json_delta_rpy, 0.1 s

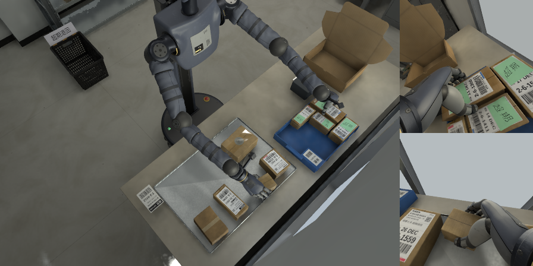R 767 -219 64, 12 53 -84, 99 -17 3, 70, tips 17 5 125, 21 90 125, 4 90 125, -13 89 122, -28 90 109. L 726 339 79, 14 -1 -99, -3 -100 1, 70, tips 16 -6 125, 21 -90 126, 4 -90 125, -12 -90 121, -28 -88 109. Base. Camera 937 -700 1426, -38 29 -88, 68 73 -4

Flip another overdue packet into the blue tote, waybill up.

{"right": {"position": {"x": -0.2, "y": -0.2, "z": 13.0}, "grip": 0.58, "little": {"little_x": 1.1, "little_y": -1.0, "little_z": 0.5}}, "left": {"position": {"x": -0.7, "y": -0.5, "z": -1.0}, "grip": 0.57, "thumb": {"thumb_x": -1.6, "thumb_y": 13.8, "thumb_z": 3.0}, "index": {"index_x": 0.3, "index_y": -6.4, "index_z": 0.1}, "middle": {"middle_x": 0.0, "middle_y": -2.7, "middle_z": 0.9}, "ring": {"ring_x": 0.4, "ring_y": -2.7, "ring_z": 0.0}, "little": {"little_x": 1.0, "little_y": 1.5, "little_z": 1.1}}}
